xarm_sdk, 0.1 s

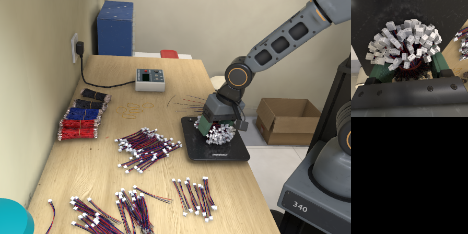R 165 -339 45, 7 -23 -97, 92 -37 16, 64. Camera 848 30 523, -69 -51 -51, -63 77 8
arm.set_servo_cartesian([165.3, -338.7, 44.8, 170.9, 10.3, 66.5])
arm.set_gripper_position(579)

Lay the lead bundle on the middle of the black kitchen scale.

arm.set_servo_cartesian([165.4, -338.7, 44.7, 170.9, 10.3, 66.5])
arm.set_gripper_position(850)
